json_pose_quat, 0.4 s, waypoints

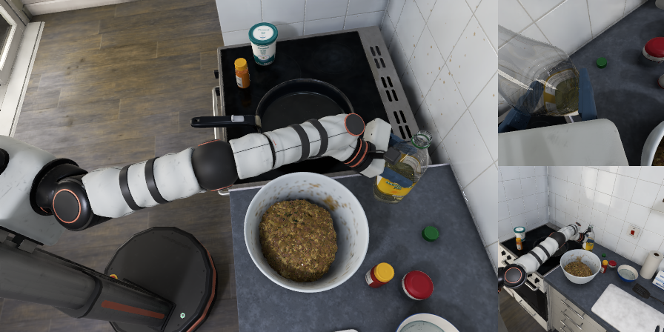R 406 -727 146, 8 -88 -47, -100 -9 0, 74. Camera -3 -595 860, 39 26 -88, 40 -91 -9
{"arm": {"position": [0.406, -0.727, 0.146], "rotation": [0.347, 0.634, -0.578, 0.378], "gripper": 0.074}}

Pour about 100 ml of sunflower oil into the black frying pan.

{"arm": {"position": [0.413, -0.715, 0.184], "rotation": [0.369, 0.672, -0.528, 0.365], "gripper": 0.072}}
